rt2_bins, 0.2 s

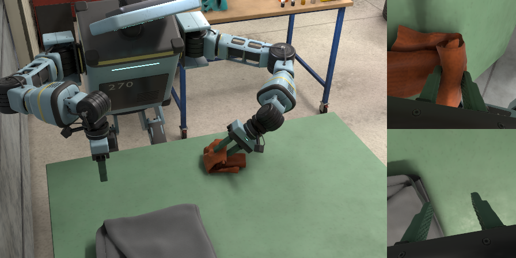R 598 -194 164, 9 -1 -100, -99 6 -9, 61. L 492 211 51, -18 -73 -66, -17 -64 75, 31. Base. Camera 1702 -267 1091, -77 24 -59, 30 95 0

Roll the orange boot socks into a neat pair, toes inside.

0 128 128 128 128 128 128 114 130 136 129 128 128 128 184 128 128 128
